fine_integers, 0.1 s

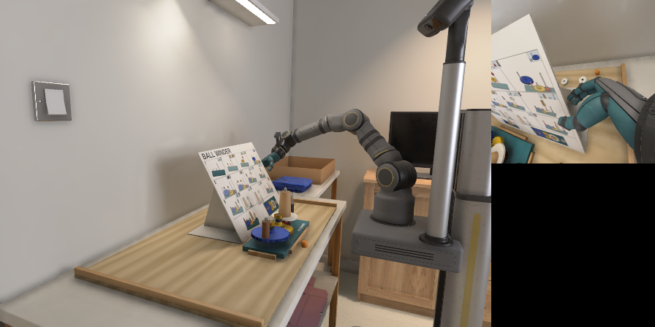R 555 -8 154, -28 86 -44, 87 3 -49, 35, tips 13 16 104, 20 63 106, 5 63 105. Base. Camera 68 1223 391, 42 -90 -15, -91 -42 1
55470,-772,15370,-16326,-12415,-4254,3456,1287,1576,10450,1997,6295,10557,546,6289,10512,0,0,0

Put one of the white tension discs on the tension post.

55256,741,15038,-16335,-12415,-4260,3512,1314,1536,10472,1996,6295,10578,542,6347,10508,1,4,0
